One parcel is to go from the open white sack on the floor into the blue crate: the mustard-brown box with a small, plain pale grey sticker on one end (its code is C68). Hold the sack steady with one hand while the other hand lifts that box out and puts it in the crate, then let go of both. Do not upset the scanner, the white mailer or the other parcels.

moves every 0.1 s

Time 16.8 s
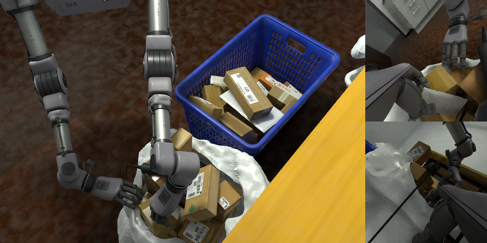C556 R455810378559579483578439486074t515503624i525591625m505591625r485591622l462594607e387749455 L488785358519598501580484558035t515479624i523429626m505428625r487428622l467427609e481716445

Rt500505500i499495500m500495500r500495500l501496502 Lt500496500i499506500m500505500r500505500l501505500
R500499500500499500500t500505500i499495500m500495500r500495500l500498501 Lt500496500i499506500m500505500r500505500l501505500
R499497500500498500500t500505500i500495500m500495500r500495500l501497501 Lt500496500i499506500m500505500r500505500l501505500
R498495500500498500500t500505500i500495500m500495500r500495500l501493501 Lt500496500i499506500m500505500r500505500l501505500
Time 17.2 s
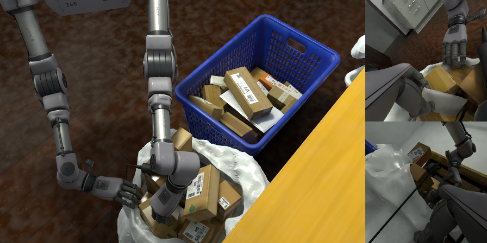C556 R454809378559579484578439487061t515509624i524585625m505585625r486584622l463589609e387749454 L488785358519598501580484558024t515474624i522437626m505434625r488434622l468434609e481716445

R498495500500498500500t500504500i500495500m500495500r500495500 Lt500495500i499507500m500505500r500505500l501505500
R499496501500498500500t500504500i500495500m500495500r500495500l501495500 Lt500495500i499507500m500505500r500505500l501505500
R499496501500498500500t500504500i500495500m500495500r500495500l501496500 Lt500495500i499507500m500505500r500505500l501505500
R499496501t500504500i500495500m500495500r500495500l501495500 Lt500495500i499507499m500505500r500505500l501505500
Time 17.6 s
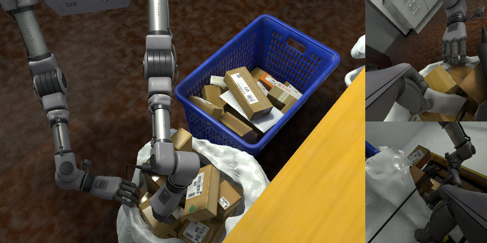C556 R454808378560579485578439489053t515512624i523580625m505579625r486579622l465582609e387749454 L488785358519598501580484558012t515469624i521444626m505440625r488439622l469439609e481716445

R499496501500498500500t500504500i500495500m500495500r500495500l501495500 Lt500495500m500505500r500505500l501505500
R499496501t500504500i500495500m500495500r500495500l501496500 Lt500495500i499506499m500505500r500505500l501505500
R499495500500498500500t500504500i500495500m500495500r500495500l501495500 Lt500494500m500506500r500506500l501505500
R499495500500498500500t500505500i500495500m500495500r500495500l501495500 Lt500493500i500505499m500506500r501506500l501505500
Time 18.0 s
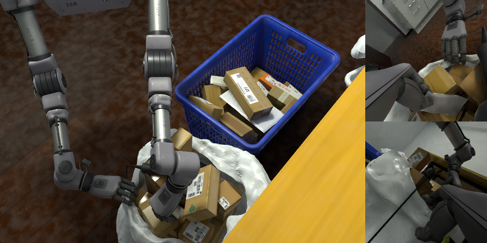C556 R454806378560579487578439491043t515515625i523574625m505572625r487573622l466576609e387749455 L488785358519598501580484558003t515466625i521449626m505447626r489447622l470446610e481716445

R498495500500498500500i500495500m500495500r500495500 Lt500492499m500506499r501506500l501506500
R498496501500498500500t500505500i500495500m500495500r500495500l501495500 Lt501495498i500503499r501506500l501505500
R498496501500498500500t500506500i500495500m500495500r500495500l501495500 Lt501489497i499506498
R499496501500498500500i499495500m500495500r500495500 Lt502484495i499509497m500503498
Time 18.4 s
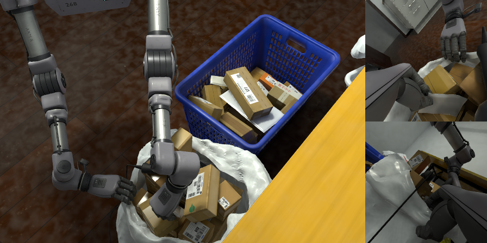C556 R453804379560579488579439494033t515519625i522568626m505566625r487567622l467571609e386749454 L488785358519598501580484558000t514465625i521450626m505450626r489453622l472451610e481716445

R499495500500498500500t500506500i499494500m500495500r500495500l501495500 Lt502481494i499510496m500504498
R499495500500498500500t500507500i499494500m500495500r500495500l501495500
R499495500t500507500i499494500m500495500r500495500l501495500
R499496500500498500500t500508500i499494500m500495500r500495500l501495500
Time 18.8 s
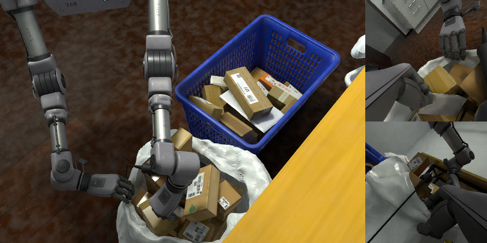C556 R453802379561579489579439496021t515525625i522562626m505560625r488561622l468566609e386749454 L488785358519598501580484558000t515463625i521448626m505450626r489453622l472452610e481716445

R499496501t500508499i499493499m500495500r500494500l501495500
Rt500508499i499493499m500495500r501494500l501495500
Rt500508499i499493499m500495500r501494500l501494500
Rm500495500r501494500l501494500
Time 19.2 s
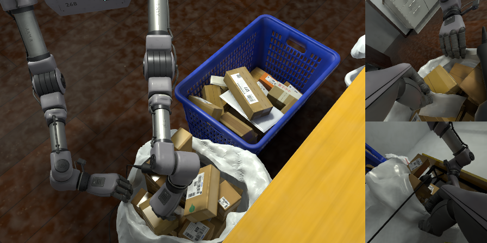C556 R452801379561579490579439497008t515531625i521555625m505554626r489554622l469559610e386749454 L488785358519598501580484558000t515463625i521448626m505450626r489453622l472452610e481716445

Rt500507500i500495500m500494500r501494499l501494500
Rt500507500i499495500m500494500r501494499l501494500
Rt500508499i499494499m500495499l501494500
Rt501506499i500496499m500498499l501493499 L500499500499500501500
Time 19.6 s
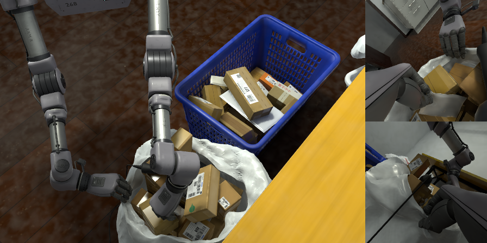C556 R452801379561579490579439497003t514533626i521552626m505549626r489548622l471552610e386749454 L488785358519598501580484558000t515463625i521448626m505450626r489453622l472452610e481716445

Rt501513497i499494498m500496498 L501493503495503502500
Rt502517495i499492497m500495498 L503487507491506504500
Rt502520493i499490496m500494497l500499500 L504486511489509506500
L505488511489511506500
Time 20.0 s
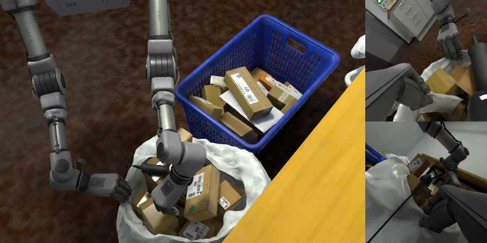C556 R452801379561579490579439497001t515534626i521551626m505549626r489547621l471549609e386749454 L488780360513598488585495552000t515463625i521448626m505450626r489453622l472452610e482727452

Rt502519494 L505493509489512506500
L505495506490513506500
L504497506491513506500
L504498505492512506500
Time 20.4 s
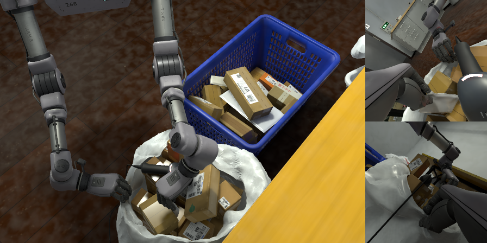C556 R452801379561579490579439497001t515534626i521551626m505550626r489547621l472549609e386749454 L490778362502596473593509536000t515463625i521448626m505450626r489453622l472452610e487733457

L504504505495510505500
L505508504498508503500
L506508504500505502500
L508505506501503501500
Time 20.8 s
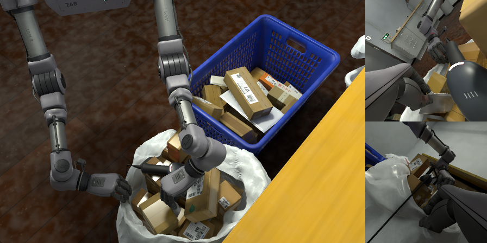C556 R452801379561579490579439497001t515534626i521551626m505550626r489547621l472549609e386749454 L492781364495595470596514526000t515463625i521448626m505450626r489453622l472452610e492732457

L510503508501502500500
L511502509501501499500
L511502509501501499500
L509502508
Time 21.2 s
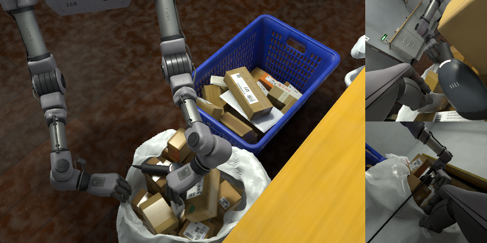C556 R452801379561579490579439497001t515534626i521551626m505550626r489547621l472549609e386749454 L496782368495596471596512524000t515463625i521448626m505450626r489453622l472452610e495734459

L505502505501501500500
hold
hold
hold
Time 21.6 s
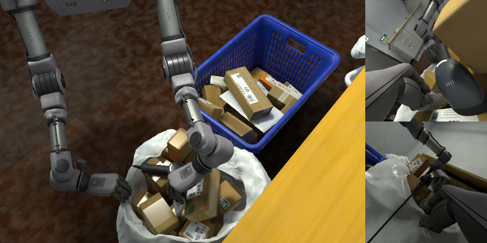C556 R452801379561579490579439497001t515534626i521551626m505550626r489547621l472549609e386749454 L497782369495596472596512524000t515463625i521448626m505450626r489453622l472452610e496734459

hold
hold
Li499511496m500503498r500499500l500499500
Lt501491497i500504498m500498499r499494500l499493501
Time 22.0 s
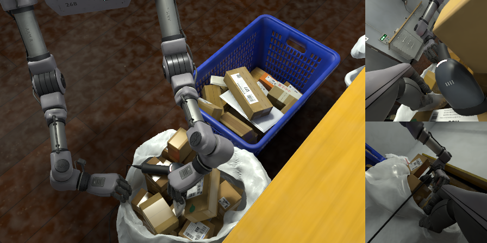C556 R452801379561579490579439497001t515534626i521551626m505550626r489547621l472549609e386749454 L497782369495596472596512524000t515463625i521447626m505450626r489453622l472452610e496734459

Lt500503499i501493500m500490500r499486500l497484501
Lt500509500i501488500m500489500r499484500l497485500
Lt500511500i501485500m500487500r499488500
Lt500508500i501491499m500492500r499493500l499496499
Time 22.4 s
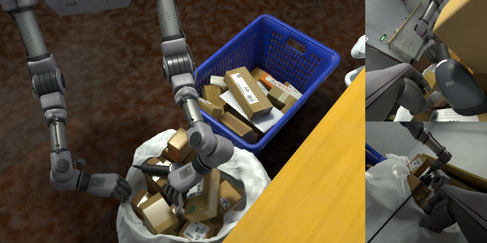C556 R452801379561579490579439497001t515534626i521551626m505550626r489547621l471549609e386749454 L497782369495596472596512524020t515471625i522435626m505436625r488437622l468436610e496734459

Lt500503500i500497499m500496500l499497499
Li500501499
Li500501500
Lt500499500
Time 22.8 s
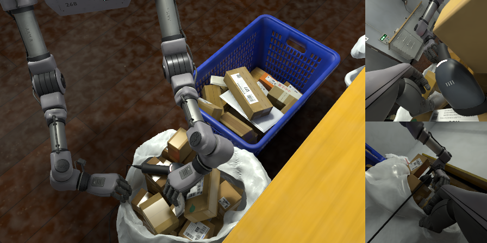C556 R452801379561579490579439497001t515534626i521551626m505550626r489547621l471549609e386749454 L497782369495596472596512524023t515472625i522434625m505434625r488435622l468433609e496734459

L500499500
L500494500500499499500
L500490500501498498500
L500487500502497497500
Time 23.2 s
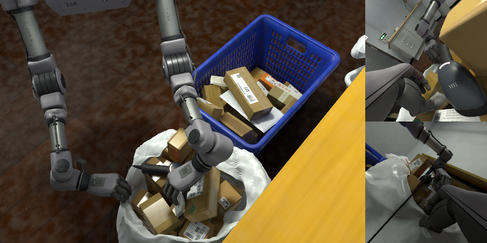C556 R452801379561579490579439497001t515534626i521551626m505550626r489547621l471549609e386749454 L497779369497596473596510525022t515472625i522434625m505434625r488435622l468433609e495735460

L498485498503496496500
L492482494504493496500
L485482491505490496500
L481488489506489496500
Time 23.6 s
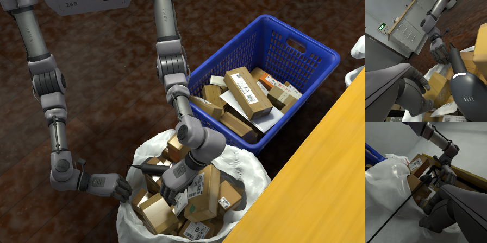C556 R453801379561579490579439497001t515534626i521551626m505550626r489547621l471549609e386749454 L494773367505598479593503536022t515472625i522434625m505434625r488435622l468433609e490734458

L481495489505490497500
L489499493
L497500498501498499500
hold
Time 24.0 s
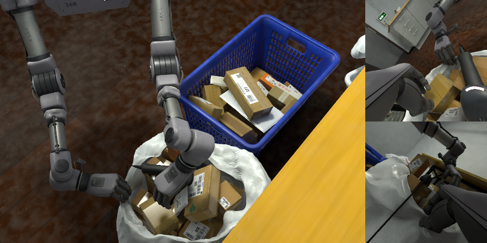C556 R452801379561579490579439497001t515534626i521551626m505550626r489547621l471549609e386749454 L490772364509598483590499543022t515472625i522434625m505434625r488435622l468433609e485732456

L500500501500500500500
hold
L499500500
hold
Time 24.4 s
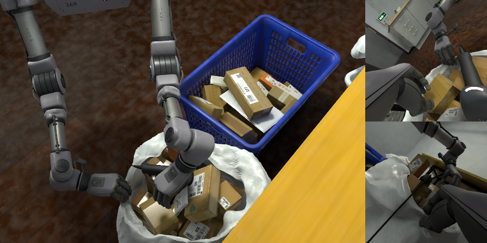C556 R452801379561579490579439497001t515534626i521551626m505550626r489547621l471549609e386749454 L490772364509598483590500543022t515472625i522434625m505434625r488435622l468433609e485732456

hold
L501500500
hold
hold
L498501499500499500500t500501500r500499500
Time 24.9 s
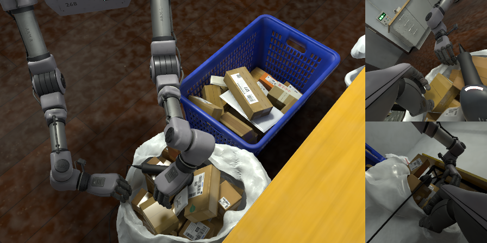C556 R452801379561579490579439497001t515534626i521551626m505550626r489547621l471549609e386749454 L490772364509598483590500543022t515472625i522434625m505434625r488435622l468433609e485732456

L497503497501498500500t500504500i500496500m500496500r500496500l499496500
L493506495501497499500t500508500i501493500m500493500r499492500l499493500
L490507494502496499500t500510500i501490500m500490500r499490500l498490500
L486509493502495499500t500511500i501489500m500489500r499489500l498491500
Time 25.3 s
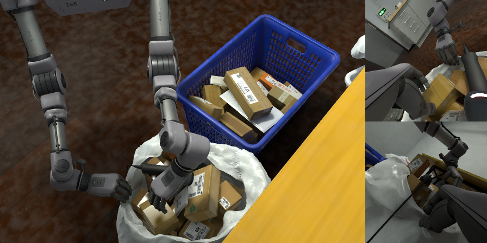C556 R453801379561579490579439497001t515534626i521551626m505550626r489547621l471549609e386749454 L487775362510598486588498547039t515480625i523426625m505426625r487426622l466425609e483731455

L486510492502494499500t500511500i501489500m500489500r499489500l498490500
L485511492503494499500t500512500i501489500m500489500r499489500l498490500
L486510492503494499500t500512500i501489500m500489500r499489500l498490500
L487509492502494499500t500512500i501489500m500489500r499489500l498491499
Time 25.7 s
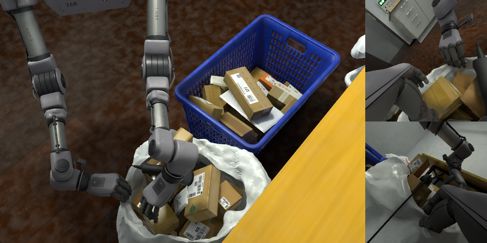C556 R452801379561579490579439497001t515534626i521551626m505550626r489547621l471549609e386749454 L481779359512599490584495554067t515494625i524412625m505412625r486412622l463411609e478728452

L488508493502495499500t500511500i501489500m500489500r499489500l498492498
L491506495501496499500t500511500i501491501m500489500r499489500l498491496
L494504496t500511499i501491500m500489500r499489500l498492496
L498503499500499500500t500509498i501494499m500490500r499492500l498493497
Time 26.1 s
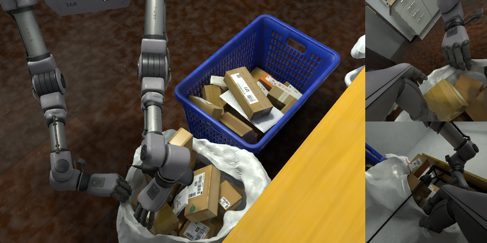C556 R452801379561579490579439497001t515534626i521551626m505550626r489547621l471549609e386749454 L478781357514599492581493558095t515508624i525399626m505398626r484397622l462404606e476726450

Li501495499r499494499l499494497
L500500500
Li500496499
L500501500
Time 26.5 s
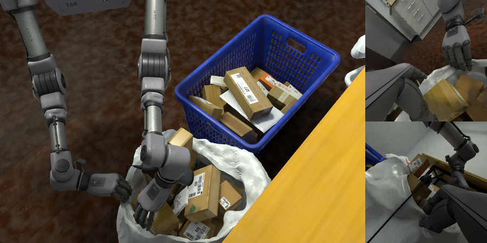C556 R452801379561579490579439497001t515534626i521551626m505550626r489547621l471549609e386749454 L478781357514599492581493558096t515512623i526394624m505393626r484393621l460398603e476725450

L500506500
L501513500
L501516500
L501517500
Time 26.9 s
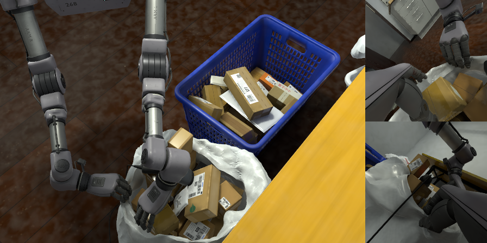C556 R452801379561579490579439497001t515534626i521551626m505550626r489547621l471549609e386749454 L478786357514599493581493558096t515512623i526396625m505393626r484393621l460398603e476725450

L501517500
L501517500
L502517501
L502515502
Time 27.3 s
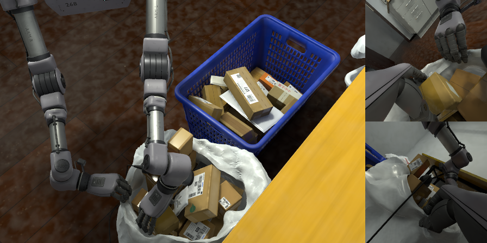C556 R452801379561579490579439497001t515534626i521551626m505550626r489547621l471549609e386749454 L479794358514599493581493558096t515512623i526396625m505393626r484393621l460398603e478723448

L501509501
L500503500500499500500
hold
hold
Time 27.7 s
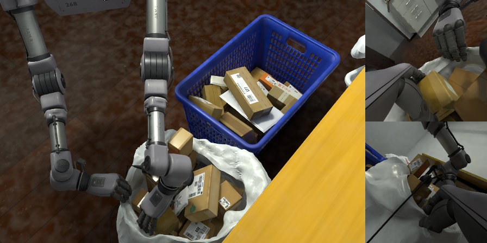C556 R452801379561579490579439497001t515534626i521551626m505550626r489547621l471549609e386749454 L479795358514599493580493559096t515512623i526396625m505393626r484393621l460398603e478722448

hold
L500500500
Lt500497501i500504501m500504500r500504500l500502501
Lt500495502i500505501m500505500r501506500l501503502
Li500504500r501506500
Lt500496501i500499499m500505500r501506500l501502501
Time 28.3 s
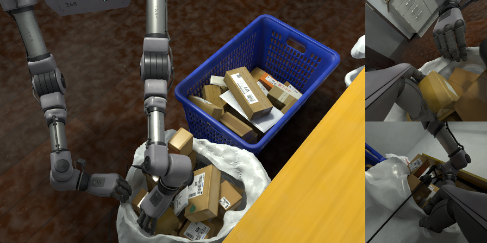C556 R452801379561579490579439497001t515534626i521551626m505550626r489547621l471549609e386749454 L479795358514599493580493559092t515508624i525404627m505398625r484399621l461401605e478722448

Lt500495500i501493498m500505500r501506500l501504502
Lt500499500r501506500l501504502
Lt500501500m500505500r501506500l501505502
Lm500505500r501506500l501504502
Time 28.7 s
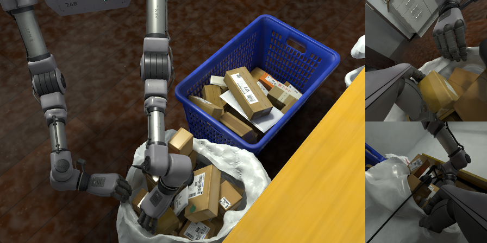C556 R453801379561579490579439497001t515534626i521551626m505550626r489547621l471549609e386749454 L479795358514599493580493559090t515507624i525399626m505403625r485406621l462407607e478722448

Lm500505500r501506500l501503501
Lm500505500r501506500l501503501
Lm500505500r500501500l501505501
Lm500505500l501504500
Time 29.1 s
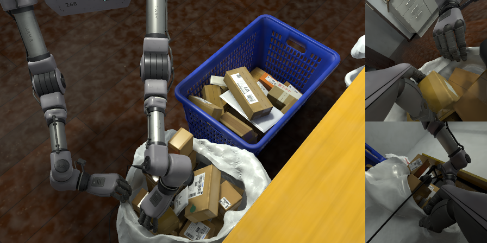C556 R452801379561579490579439497001t515534626i521551626m505550626r489547621l471549609e386749454 L479795358514599493580493559089t515508624i525399626m505410625r485411621l464413610e478722448

Lm500505500l500500499
Lm500505500l499497499
Lt500494502i500499500m500500499r500498500l499493498
Lt500487503i500503501m500501500l499494498
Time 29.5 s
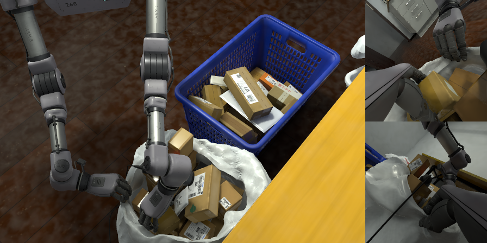C556 R452801379561579490579439497001t515534626i521551626m505550626r489547621l471549609e386749454 L479795358514599493580493559089t515509624i526398626m505412626r485411621l464414610e478722448

Lt500480504i500507502m500504500
Li500507502m500506500r500501500
Lt500486502i500505501m500509499r500503500
Lm500511499r500504500
